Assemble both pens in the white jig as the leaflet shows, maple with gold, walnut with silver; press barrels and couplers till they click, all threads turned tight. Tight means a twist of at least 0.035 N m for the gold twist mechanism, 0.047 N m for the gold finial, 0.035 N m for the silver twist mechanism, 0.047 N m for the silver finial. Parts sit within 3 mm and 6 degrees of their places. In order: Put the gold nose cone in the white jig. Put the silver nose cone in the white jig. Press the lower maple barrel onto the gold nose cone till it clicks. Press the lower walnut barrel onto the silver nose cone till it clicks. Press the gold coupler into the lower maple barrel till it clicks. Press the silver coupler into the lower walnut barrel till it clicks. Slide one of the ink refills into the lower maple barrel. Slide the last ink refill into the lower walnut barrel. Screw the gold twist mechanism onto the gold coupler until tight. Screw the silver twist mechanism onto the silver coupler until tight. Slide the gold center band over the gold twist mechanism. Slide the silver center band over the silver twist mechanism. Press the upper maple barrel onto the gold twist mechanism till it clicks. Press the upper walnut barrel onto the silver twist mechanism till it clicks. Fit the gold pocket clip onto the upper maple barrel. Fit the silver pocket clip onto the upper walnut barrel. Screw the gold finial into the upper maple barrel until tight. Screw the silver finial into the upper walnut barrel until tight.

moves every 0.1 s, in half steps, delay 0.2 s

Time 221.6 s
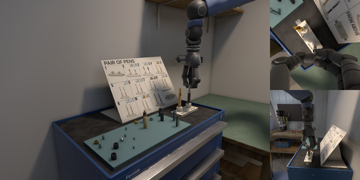C514 R570550462500600499493501600000t500488658i515511660m485507658e671426471

R501496493503542500500
R499496492500564500500
R499498492499582502500t500508496i500489495m500498500e506512502
R499498492500590500500
R498498490500590500500
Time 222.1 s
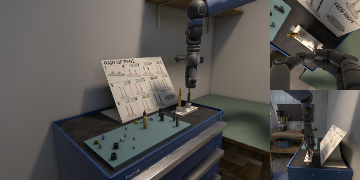C514 R570550461500600500539500592000t500489658i515512661m485503657e672428471

R495498490500590500500e500510503
R495498493500590500500e496506502
R495498493500590500500e496506502
R494498495502590501500
R494498495502592501500
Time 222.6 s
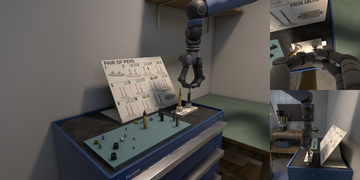C514 R569550459500600500596500529000t500489659i515512661m485503657e670429471

R494498498500594500500e497512503
R494498500500594500500
R494498500500594500500e500510503
R496498499500592500500
R496498499502594501500e500510503
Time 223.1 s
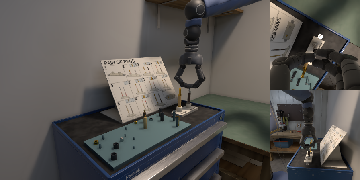C514 R568550460500600500587500451000t500489659i515512661m485503657e670431472

R496498502502594501500t500508495i500488494m500498499
R497498503500594500500e503512503
R499498504500594500500
R499498504502594501500e504510501
R502498504502596501500
